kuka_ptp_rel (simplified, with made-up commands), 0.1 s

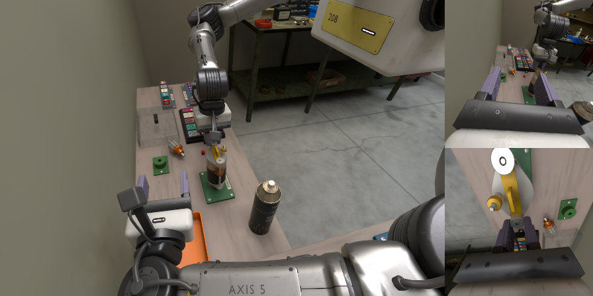R joints 65 18 -94 101 64 -83 -7, 429 -7 168, 0 0 -100, 100 2 0, 21. L joints 56 41 -76 61 -14 78 -110, 571 209 268, -12 -99 0, -99 12 0, 62. Torso joints 522. Base. Camera 542 468 591, -21 -69 -69, -96 27 3

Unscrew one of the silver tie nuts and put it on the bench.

R: PTP_REL {A1 1.42, A2 -0.36, A3 -1.59, A4 -0.58, A5 1.10, A6 1.41, A7 -12.23}
R: GRIP(0.0)
